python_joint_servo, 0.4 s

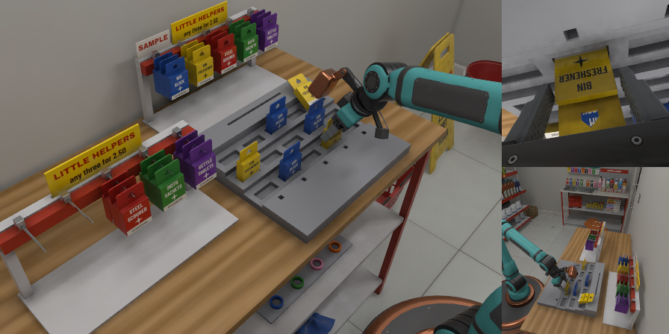R joints 37 -14 124 13 42 -25, 508 -299 62, 46 -16 -87, 34 94 1, 69. Camera 313 716 854, 28 -68 -68, -91 -40 2
arm.servo_j([0.653, -0.239, 2.169, 0.229, 0.739, -0.439])
arm.gripper.move(0.069)

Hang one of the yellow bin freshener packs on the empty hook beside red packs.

arm.servo_j([0.654, -0.236, 2.170, 0.229, 0.736, -0.440])
arm.gripper.move(0.066)
